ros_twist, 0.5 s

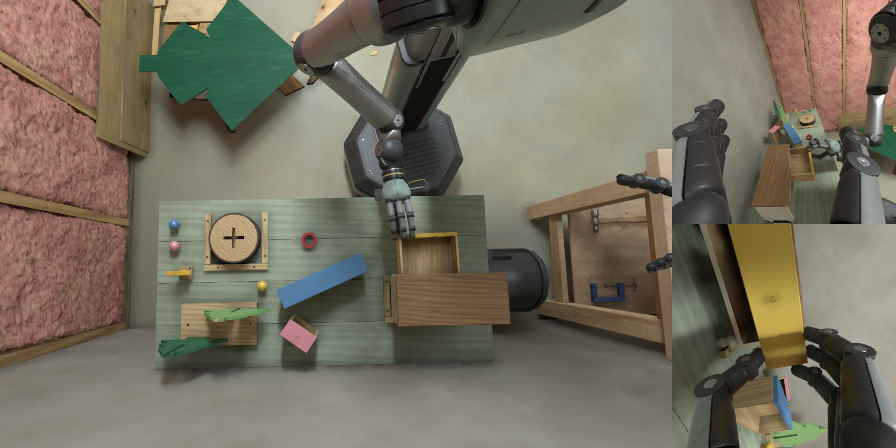R 408 -260 148, 99 -12 4, -5 -9 99, 43, tips 0 -30 144, 23 29 147, 0 31 147, -23 15 143. L 497 53 558, -13 -99 -7, -94 14 -32, 126, tips 0 76 145, 23 -74 147, 0 -74 147, -23 -74 147. Base. Camera 441 -456 1190, -10 3 -99, 25 97 0

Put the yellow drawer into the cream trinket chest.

right_twist: {linear: {x: 0.088, y: -0.015, z: 0.000}, angular: {x: 0.01, y: 0.01, z: -0.05}}
right_gripper: {position: 0.028}
right_thumb: {thumb_x: 0.000, thumb_y: -0.010, thumb_z: 0.003}
right_index: {index_x: 0.000, index_y: 0.011, index_z: 0.004}
right_middle: {middle_x: 0.000, middle_y: 0.013, middle_z: 0.004}
right_ring: {ring_x: 0.000, ring_y: 0.000, ring_z: 0.000}
left_twist: {linear: {x: 0.000, y: 0.000, z: 0.000}, angular: {x: 0.00, y: 0.00, z: 0.00}}
left_gripper: {position: 0.126}
left_thumb: {thumb_x: 0.000, thumb_y: 0.000, thumb_z: 0.000}
left_index: {index_x: 0.000, index_y: 0.000, index_z: 0.000}
left_middle: {middle_x: 0.000, middle_y: 0.000, middle_z: 0.000}
left_ring: {ring_x: 0.000, ring_y: 0.000, ring_z: 0.000}
cmd_vel: {linear: {x: 0.000, y: 0.000}, angular: {z: 0.000}}
